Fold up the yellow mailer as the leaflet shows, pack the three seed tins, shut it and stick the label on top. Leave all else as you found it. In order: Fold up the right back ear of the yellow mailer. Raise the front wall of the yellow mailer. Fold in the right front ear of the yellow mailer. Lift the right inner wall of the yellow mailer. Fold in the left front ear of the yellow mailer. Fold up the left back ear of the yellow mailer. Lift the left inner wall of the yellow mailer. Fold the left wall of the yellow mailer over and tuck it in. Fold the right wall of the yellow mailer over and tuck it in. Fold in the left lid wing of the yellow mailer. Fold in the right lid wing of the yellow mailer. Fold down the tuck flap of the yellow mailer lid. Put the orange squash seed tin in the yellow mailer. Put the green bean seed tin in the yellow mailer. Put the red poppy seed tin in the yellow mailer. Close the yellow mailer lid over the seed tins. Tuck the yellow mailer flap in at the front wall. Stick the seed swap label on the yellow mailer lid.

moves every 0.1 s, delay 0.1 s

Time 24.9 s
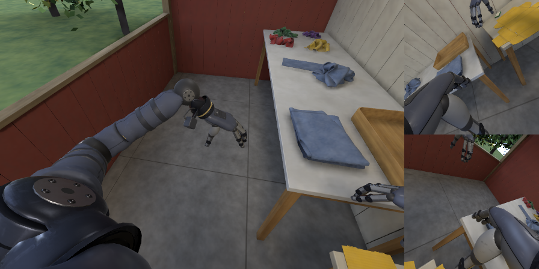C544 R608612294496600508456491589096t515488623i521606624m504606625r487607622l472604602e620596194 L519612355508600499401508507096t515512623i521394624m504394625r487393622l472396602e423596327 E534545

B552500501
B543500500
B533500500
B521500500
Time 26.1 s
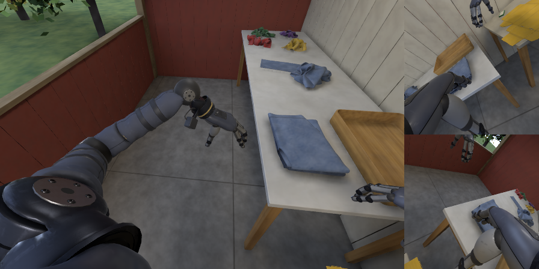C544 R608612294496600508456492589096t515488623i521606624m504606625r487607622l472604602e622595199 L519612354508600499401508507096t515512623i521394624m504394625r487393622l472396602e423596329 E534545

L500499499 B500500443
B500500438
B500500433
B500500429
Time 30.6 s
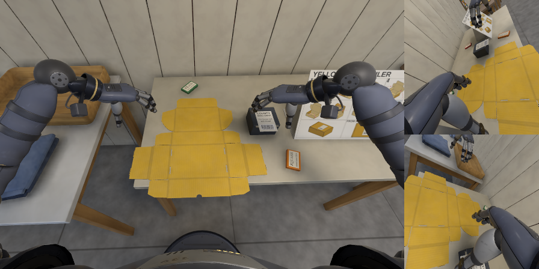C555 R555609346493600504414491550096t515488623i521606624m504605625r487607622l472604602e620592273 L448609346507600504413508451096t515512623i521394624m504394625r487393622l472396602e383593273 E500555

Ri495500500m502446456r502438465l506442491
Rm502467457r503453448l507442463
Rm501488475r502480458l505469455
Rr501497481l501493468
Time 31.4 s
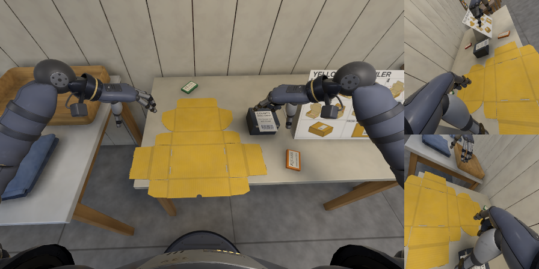C555 R555609346493600504414491550072t515488623i515605624m506544576r490539570l479538562e620592273 L448609346507600504413508451096t515512623i521394624m504394625r487393622l472396602e383593273 E500555

R493522511503496498500t500512501i500483498 L515520499500505501500
R489538519505494496500i500484496 L526534499499509502500
R488544523506493496500t500511499i500488487 L531540499499511502500
R488544523506492496500t500510494i501490485 L531540499500511502500
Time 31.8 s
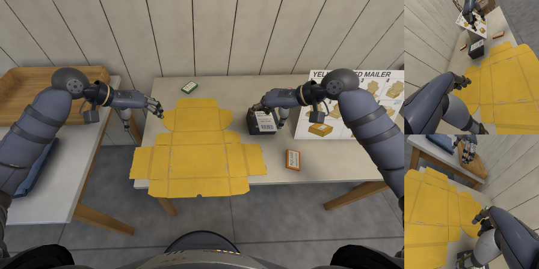C555 R553618351495600508411492545053t515498624i515588623m506544575r490540566l479539560e617596275 L454617346506600503410507457096t515512623i521394624m504394625r487393622l472396602e387597275 E500555

R487543522506492496500t500512487i500496492 L530539498500511502500
R487542522506493496500t500511484i500497495 L530539498499511502500
R487542522506493496500t501510495i501495497m500500499r500500499 L530539498499510502500
R488541521506493497500t499496504i500500499m500499500 L529538499500510502500
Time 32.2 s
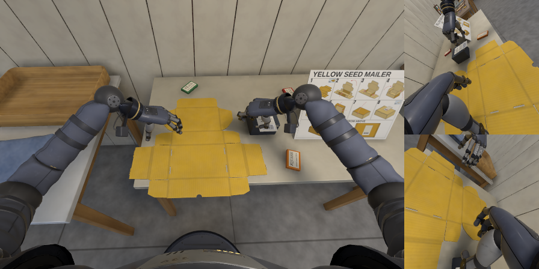C555 R547637361500599516406494533034t516513612i515579610m506544575r490540566l479539560e607603280 L467635345503600501404503473096t515512623i521394624m504394625r487393622l472396602e397604279 E500555

R490537519506494497500t500501497i500501500 L526535499500509502500
R492530514505495498500t500506496i501495498m500500499r500500499l500500499 L522531499500506502500
R496520506t500516493i502487495m500500497r500500497l500500497 L516525499500503501500
R498512501501500501500t500499497i500501500m500501500r500500501l500500501 L510520500
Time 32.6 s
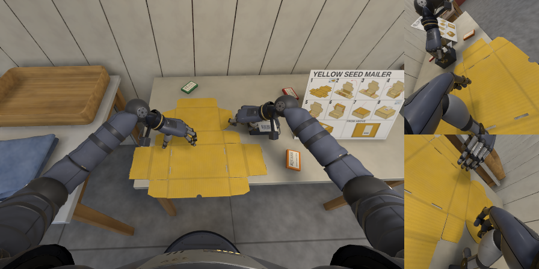C555 R542654369502597523403496523028t516517610i516577607m506543574r490540566l479539559e598607284 L479651345500600500401500486096t515512623i521394624m504394625r487393622l472396602e407609282 E500555

R500510499501500501500m500500501l500500501 L508518500
R500509499501500501500r500500502 L508519501
R499509500501500502500t500497500 L508519501
R499508500 L507518501
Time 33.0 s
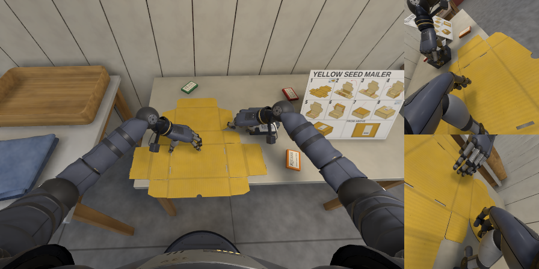C555 R542659370500597525403494523029t516517607i516577607m506544574r490540566l478539559e596609283 L483660345500600499401500487096t515512623i521394624m504394625r487393622l472396602e412612283 E500555

R500504500 L504517500
L501516500
L499516499
L499515499
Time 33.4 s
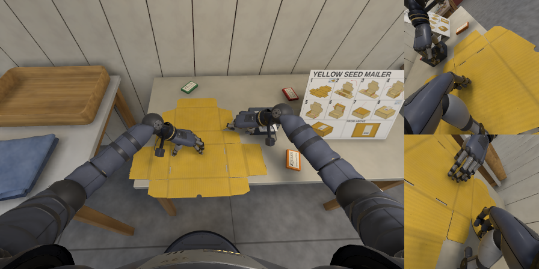C555 R542661370499597525403493523030t516516607i516577607m506544574r490540566l478539559e596610282 L485667345500600499401500487096t515512623i521394624m504394625r487393622l472396602e415614282 E500555

L499515499
L499514499
Lm499498502
hold
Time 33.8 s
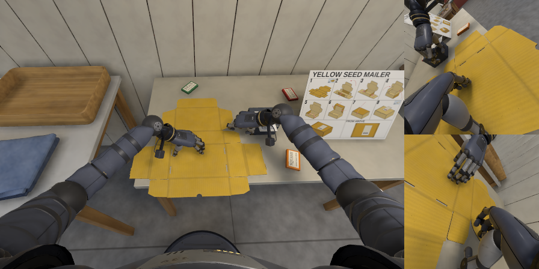C554 R542661370499597526403493523030t516516607i516577607m506543574r490540566l478539559e596610284 L486668347503600501401503487096t515514623i521394624m505395624r487393622l472396602e415615282 E500555

Lt500498501m498497502
hold
R501502503 Lm498496502
R501502504 Lt500497501m497496502
Lm497495502
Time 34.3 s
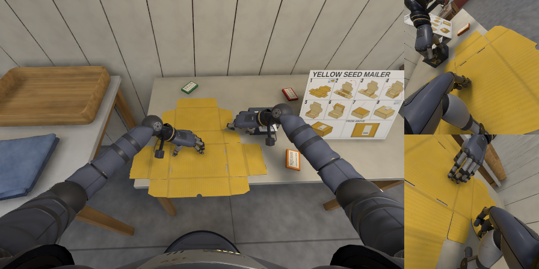C554 R542661371499597526403493523030t516516607i516577607m506544574r490540566l478539559e596610284 L486668347503600502401503487096t515513623i521394624m505395625r487393622l472396602e415615282 E500555

hold
L499514499498500504500
Lm497495501
R501509503504504501500 L500515499
R501520504510511503500
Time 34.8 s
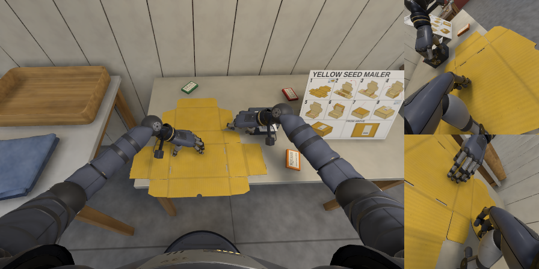C554 R542661371499597526403493523030t516516607i516577607m506544574r490540566l478539559e596610284 L485668347503600502401504487096t515513623i521394624m505395626r487393622l472396602e415615282 E500555

R500526503510510504500 Lt500497501m497494500
R497526502505504502500
R493520503 L499515499m497493500
R490509503
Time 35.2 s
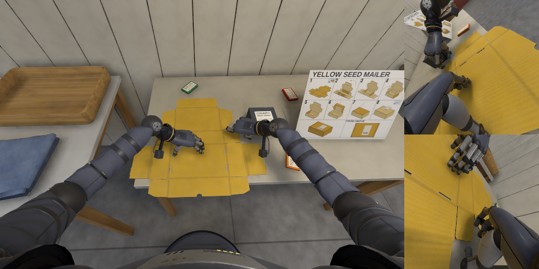C554 R542669372499593536406486532030t516516607i516577607m506543574r490540566l478539559e594615277 L485668347503600502401504487096t515513623i521394624m504395626r487393622l472396602e415615282 E500555

R491505501 Lm497493500
R491504501 Lt501497501m497493500
R493504501t502500500
hold
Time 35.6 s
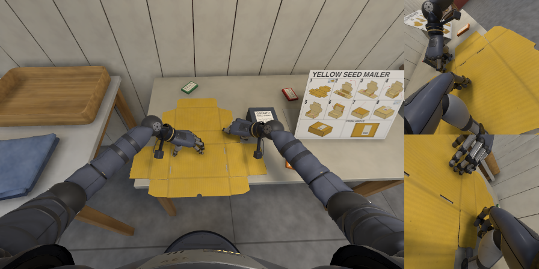C554 R538671372500593537406487533030t514516607i516577607m506543574r490540566l478539559e592616278 L485668347503600502401503487096t514512623i521394624m504395625r487393622l472396602e415615282 E500555

Lm497492500
Rt504501499
hold
R497504501500500503500t504502499 Lt502497501
R497503501501500507500t504502499
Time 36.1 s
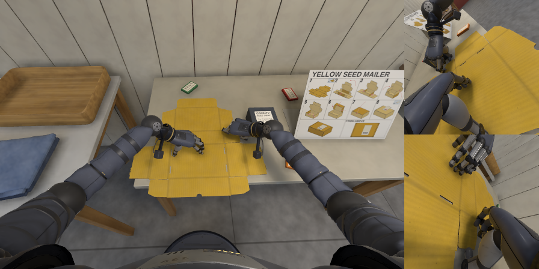C554 R538671372499593537406486532031t514515607i516577607m506543574r490540566l478539559e591616278 L485668347503600502401503487096t515512623i521394624m504395625r487393622l472396602e415615282 E500555

R496502500502500509500t504502499 Lm497491500
R496502500502500510500
R496500500503500511500t505503499
R497498500504500512500
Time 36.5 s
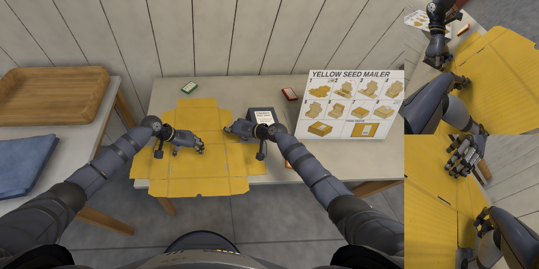C554 R538670372488590541409474532030t515515607i516577607m506543574r490540566l478539559e592617276 L485668347503600502401503487096t515512623i521394624m504393625r487393622l472396602e414615282 E500555

R497495500504500513500 Lm498493499
R496491500504500513500
R494488500503500511500t504503498
R491486500502500509500 L499514499m498495500
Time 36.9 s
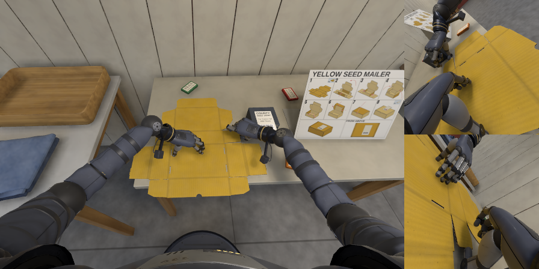C554 R538666372473584547415456529030t516515608i516577607m506543574r490540566l478539559e590620271 L485668346503600502401503487096t515513623i521394624m504391625r487393622l472396602e414615282 E500555

R488485500501500506500t504503498 Lm498496500
R486485501500500503500 Lm499497501
R483486501
R480487501 Lt501496501m499498501
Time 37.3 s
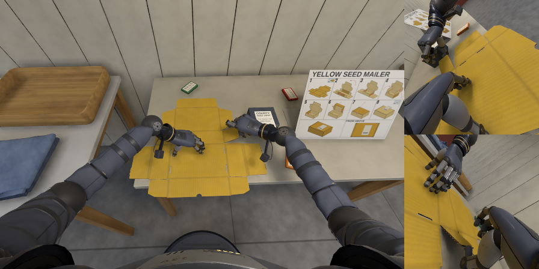C554 R535659372468581548418451529028t517518606i516577607m506543574r490540566l478539559e591620270 L485668347502600502401503487096t515513623i521394624m503391625r487393622l472396602e415615282 E500555

R477490501t502499499
R476490501t501498500 Lm499499501
R475493501499500499500t499498500
R472500501498500496500 L500514498m499500501
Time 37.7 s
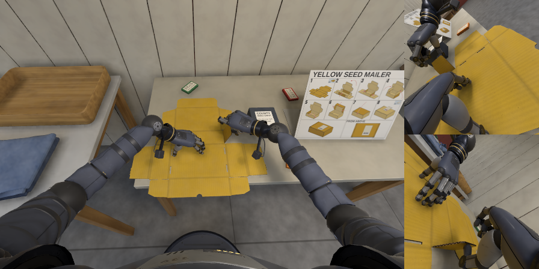C554 R525653371468582548418451529028t519518606i516577607m506543574r490540566l478539559e591620271 L485668347502600502401503487096t516513623i521394624m504391625r487393622l472396602e415615282 E500555

R470507501497500493500t498498500 Lt500495502m499501502
R470513501496500489500t498498500
R473518501495500487500 Lt501493502m499501502
R477521502495500485500 Lm499501502
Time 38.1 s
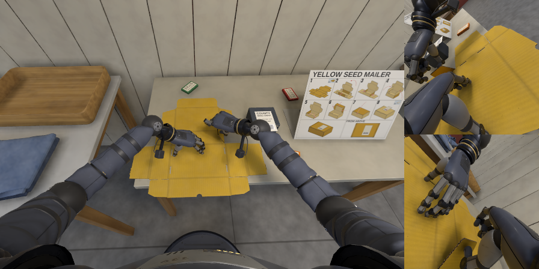C554 R512657370479587544412464531029t517516607i516577607m506543574r490540566l478539559e586620276 L486668347503600502401503487096t515513623i521394624m504392625r487393622l472396602e415615282 E500555

R482523502495500485500t499499500 Lm499502502
R486523502495501487500
R492517502496500492500 Lt500493502
R497508502499500497500 Lt500492502m499503502
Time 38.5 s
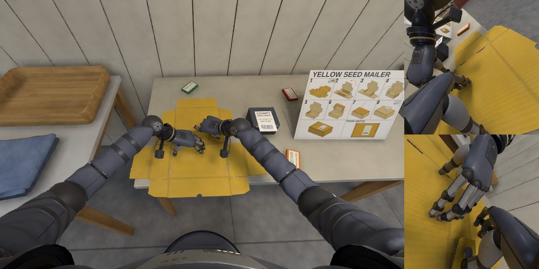C554 R506665370497592538407483533030t516516607i516577607m506543574r490540566l478539559e576620282 L486668347503600502401503487096t516513623i521394624m504392625r487393622l472396602e415615282 E500555

R500503501500500499500 L499514498
R500501501 Lm499504502
R505495502
R513486503t501500499 Lt500493501m499505501
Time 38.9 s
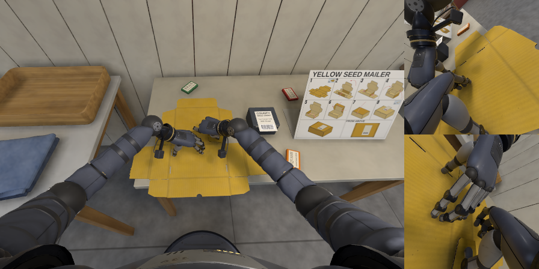C554 R505666370499593537407486533030t515516607i516577607m506543574r490540566l478539559e574620283 L485668347503600502401503487096t515513623i521394624m504391625r487393622l472396602e415615282 E500555

R522477503 Lt500494501
R527469503 Lt500495501
R529466503t500499500 Lt500495501m499506502
R530467503t500499500 Lm500507503
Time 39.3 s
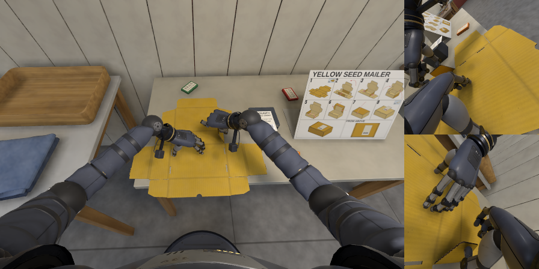C554 R515654370499593537407486533029t516516607i516577607m506543574r490540566l478539559e582617282 L485668346502600502401502487096t515513622i521394624m504391624r487393622l472396602e415615282 E500555

R523477503
R510492503 Lm500508503
hold
hold
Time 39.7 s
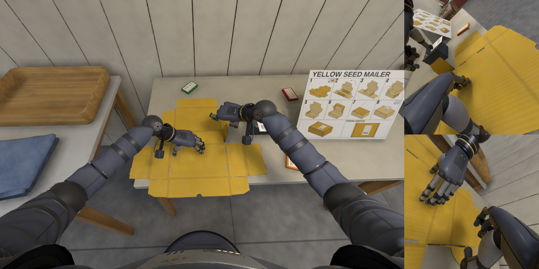C554 R523646371499593537407486533030t516516607i516577607m506543574r490540566l478539559e589614283 L485668347503600502401503487096t515512623i521394624m504392625r487393622l472396602e415615282 E500555

Lm500508503
Lm500509503
hold
R501502502
Lm500509503
Lm500510503
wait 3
Lt499496501m500510502
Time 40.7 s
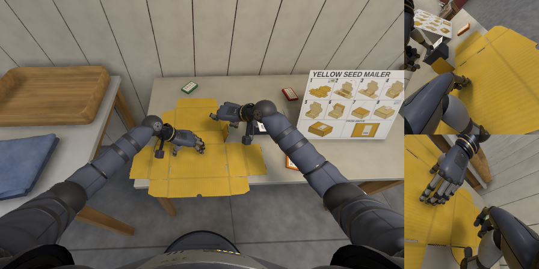C554 R523646371499593537407486533030t516516607i516577607m506543574r490540566l478539559e590614283 L486668347503600502401503487096t515512623i521394624m504392625r487393622l472396602e415615282 E500555

Lm500511502
hold
hold
Lt499495501
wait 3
R504501482494503502500
R509501462488506503500
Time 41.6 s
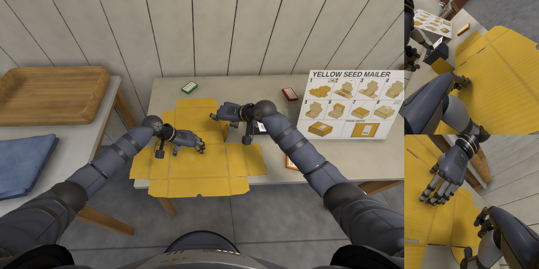C554 R523646371499593537407486533030t516516607i516577607m506543574r490540566l478539559e589614283 L486668347503600502401503487096t515513622i521394624m504393625r487393622l472396602e415615282 E500555

R511502455486507504500 L497514498
R511502455486507504500 Lm500511503
R510502455486508503500
R509502455486509503500
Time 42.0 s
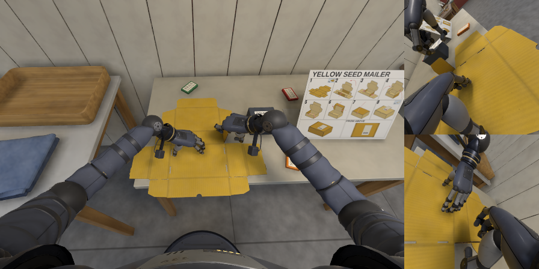C554 R527646351497598519411488544030t516516607i516577607m506543574r490540566l478539559e597616272 L486668347503600502401503487096t515512622i521394624m504393625r487393622l472396602e415615282 E500555

R502506456490513504500
R493511457495519503500 Lm500512503
R485515457499523502500e482521445
R480515458501526502500e467524435
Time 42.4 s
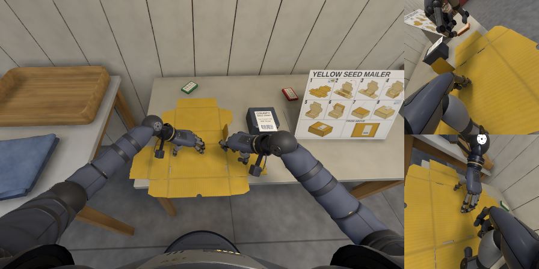C554 R528649330494600506423491564030t516516607i516577607m506543574r490540566l478539559e601619255 L486668347503600502401503487096t515512623i521394624m504393625r487393622l472396602e415615282 E500555

R479515458502528502500e457520429
R480518460503527502500e450512424 Lm499512502
R481527468508525503500e448500422
R483535477513521504500e455489429
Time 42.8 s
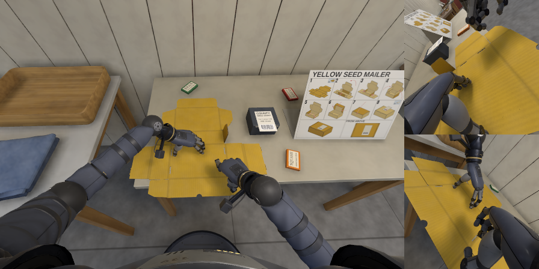C554 R520656311493599512455486588030t516516607i516577607m506543574r490540566l478539559e584627224 L486668347503600502401503487096t515512623i521394624m504393625r487393622l472396602e415615282 E500555

R489536488517512505500e474486451
R495533498521505505500e480488467
R497528504519501504500e467491474
R496517514511499503500e470499493
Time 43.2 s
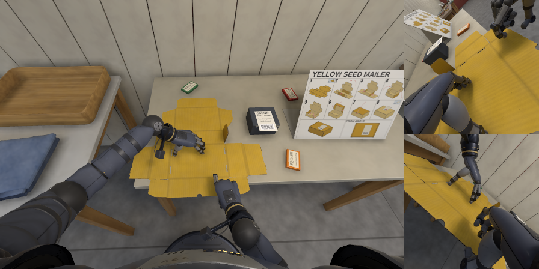C554 R515668306491594534476465591030t516516607i516577607m506543574r490540566l478539559e571622201 L486668347503600502401503487096t515512623i521394624m503393625r487393622l472396602e415615282 E500555

R497501522505500502500e490507511 Lm500511503
R499482518e511507513
R501469511501500500500e522504512
R500466515t500501500
